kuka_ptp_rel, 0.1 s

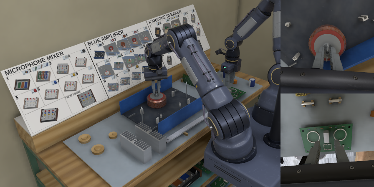R joints 1 21 -14 121 -25 36 7, 367 -291 937, 0 0 -100, -1 -100 0, 31. L joints -26 60 -14 65 -7 62 165, 581 32 945, 0 0 -100, 60 80 0, 13. Torso joints 564. Base. Camera -377 949 1730, 65 -55 -51, -67 -74 -6

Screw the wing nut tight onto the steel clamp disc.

R: PTP_REL {A1 0.04, A2 0.16, A3 -0.03, A4 0.03, A5 -0.04, A6 -0.20, A7 0.03}
L: PTP_REL {A1 -0.09, A2 0.23, A3 -0.32, A4 0.09, A5 0.33, A6 -0.31, A7 -0.18}
L: GRIP(0.0)
SET_torso({t1 1.0})
